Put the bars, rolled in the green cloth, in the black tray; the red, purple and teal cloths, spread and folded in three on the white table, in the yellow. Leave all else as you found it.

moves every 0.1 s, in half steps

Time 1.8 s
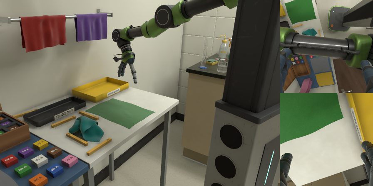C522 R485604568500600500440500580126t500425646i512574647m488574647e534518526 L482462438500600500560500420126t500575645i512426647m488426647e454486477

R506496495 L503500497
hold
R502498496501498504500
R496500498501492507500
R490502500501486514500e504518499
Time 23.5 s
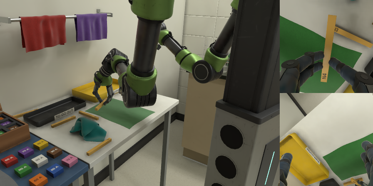C522 R506588573486598510541515410126t500425646i512574647m488574647e574570492 L457620519498600502404497529007t500513645i512488647m488488647e500572429

L537528571499534498500
L534528567500532497500
L532528562499528498500
L529526554499526498500
L525522547499522498500
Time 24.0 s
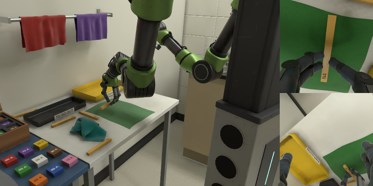C522 R506588573486598510541515410126t500425646i512574647m488574647e574570492 L464627533499600500413499550007t500513645i512488647m488488647e499568439

L522518539500518497500
L516514529502512499500
L511508520502510499500
L506504508
hold
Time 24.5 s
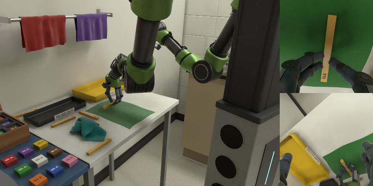C522 R506588573485598510541515410126t500425646i512574647m488574647e574570492 L467629539500600500418500557007t500513645i512488647m488488647e499565444

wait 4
L499498498
hold
hold
L500500497
L500504497
L500510497
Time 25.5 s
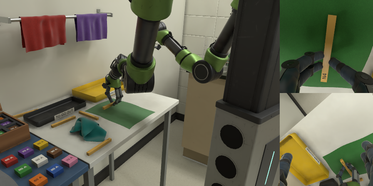C522 R506588573485598510541515410126t500425646i512574647m488574647e574570492 L467630539500600500418500557007t500513645i512488647m488488647e499565444

L500514497
L500514497
L500514497
L500512497
L500510497
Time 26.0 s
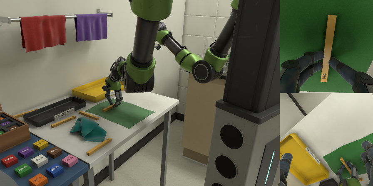C522 R506588573485598510541515410126t500425646i512574647m488574647e574570492 L467633539500600500418500557007t500513645i512488647m488488647e499565444

hold
hold
hold
Lt500492497i500507498m500507498
Lt500497499i500502499m500502499
Lt500501500i500499500m500499500
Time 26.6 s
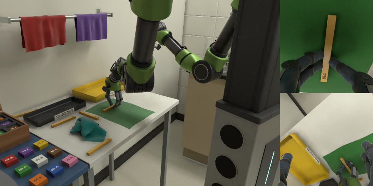C522 R506588573485598510541515410126t500425646i512574647m488574647e574570492 L467634539500600500418500557009t500513645i512487647m488487647e499565444

Lt500502500i500498500m500498500
Lt500503500i500497500m500497500
Lt500504500i500496500m500496500
Lt500507500i500493500m500493500
hold
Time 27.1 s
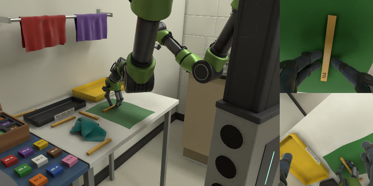C522 R506588573485598510541515410126t500425646i512574647m488574647e574570492 L467634539500600500418500557021t500519646i512482647m488481647e499565444

Lm500496500
hold
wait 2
L502492499
L502486499500498500500
L500476497
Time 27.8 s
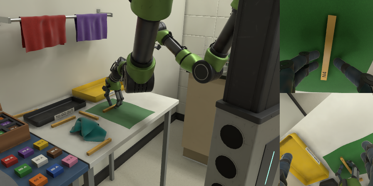C522 R506588573485598510541515410126t500425646i512574647m488574647e574570492 L467633539500600500418500557026t500522646i512479647m488479647e499565444

L500470497500496500500
L499468496
L499470496500496500500
L499476496500494500500
L496484495498492501500
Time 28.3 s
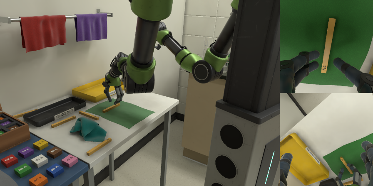C522 R506588573485598510541515410126t500425646i512574647m488574647e574570492 L467627538500600500416500554026t500522646i512479647m488479647e499565444

L494488492498488501500
L488492489500484500500
L485492484500478500500
L479494478500472500500
L475494476500468500500
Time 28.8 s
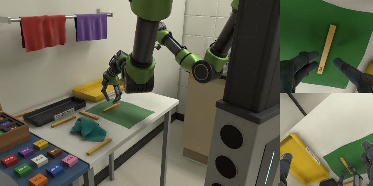C522 R506588573485598510541515410126t500425646i512574647m488574647e574570492 L464625536500600500410500543026t500522646i512479647m488479647e499565444

L473496473500464500500
L472496472500460500500
L470496470500458500500
L468496470500456500500
L468496470498456501500
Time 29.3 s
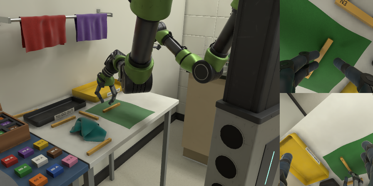C522 R506588573485598510541515410126t500425646i512574647m488574647e574570492 L458625530500600500401500514026t500522646i512479647m488479647e497565444

L468496470498456501500
L470496470498458501500
L472498469500458500500
L473498470500460500500
L476500473500460500500
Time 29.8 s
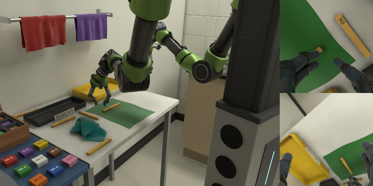C522 R506588573485598510541515410126t500425646i512574647m488574647e574570492 L451624524500600500402500482026t500522646i512479647m488479647e494564444

L478500476500462500500
L478502476500460500500
L477502475500460500500
L477504475498458501500
L476506473497456500500
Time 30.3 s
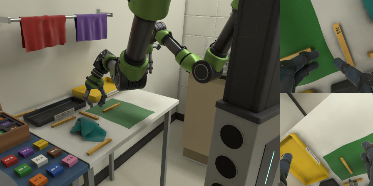C522 R506588573485598510541515410126t500425646i512574647m488574647e574570492 L446625519500600500412500453026t500522646i512479647m488479647e492563446

L477508475499456498500
L477508475500456500500
L481508477500460500500
L481508477500462500500
L485508481500468500500
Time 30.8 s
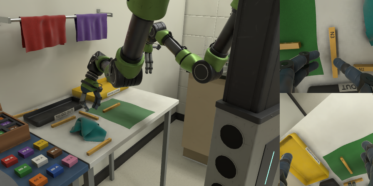C522 R506588573486598510541515410126t500425646i512574647m488574647e574570492 L441627514500600500431500428026t500522646i512479647m488479647e488561448

L486506483500472500500
L490504488500480500500
L495502491500486500500
hold
L500500497
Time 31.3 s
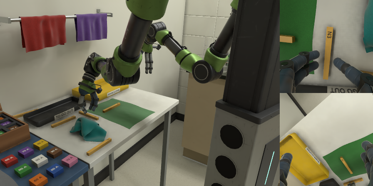C522 R506588573486598510541515410126t500425646i512574647m488574647e574570492 L439628512500600500443500418026t500522646i512479647m488479647e486560449

hold
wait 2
L500502497
L500506497
L500512497
L502516499
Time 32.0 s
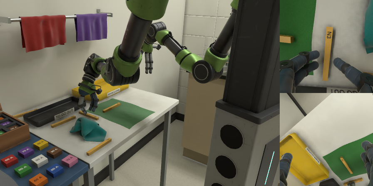C522 R506588573486598510541515410126t500425646i512574647m488574647e574570492 L439630512500600500443500418026t500522646i512479647m488479647e485560449

L502520499
L502520499
L502516499
L502512499
hold
